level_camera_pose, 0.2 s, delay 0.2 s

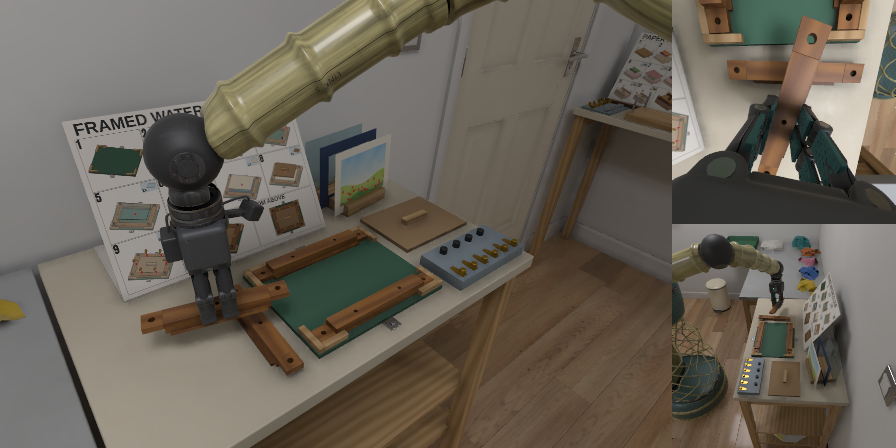R -146 432 482, 6 100 6, 36 4 -93, 27. Camera 1316, 3 52 85, 100 -5 0
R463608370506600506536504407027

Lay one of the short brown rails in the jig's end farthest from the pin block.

R472608378509599509588497452000
